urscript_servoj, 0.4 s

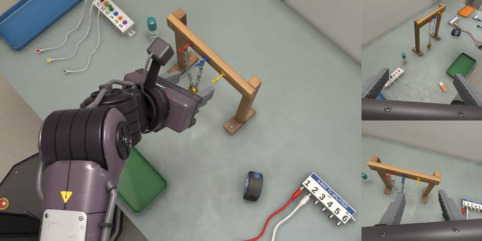R joints 71 110 -63 140 -58 -19 -65, 430 -398 407, 67 -13 -73, 0 -98 18, 56. L joints 42 62 -24 140 -69 -1 -91, 402 68 443, 35 -69 -63, -91 -42 -5, 110. Torso joints 880. Camera 232 -523 1005, 22 17 -96, 52 -85 -3
servoj([1.2325, 1.9136, -1.1073, 2.4396, -1.0123, -0.3367, -1.1419]) # right
rq_move(126) # right
servoj([0.7353, 1.0763, -0.4221, 2.4476, -1.1957, -0.0109, -1.5803]) # left
rq_move(0) # left
set_torso([0.880])

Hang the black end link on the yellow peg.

servoj([1.0994, 1.5609, -1.1641, 2.3001, -1.0809, -0.6074, -0.7837]) # right
rq_move(195) # right
servoj([0.7336, 1.0786, -0.4196, 2.4508, -1.1945, -0.0096, -1.5786]) # left
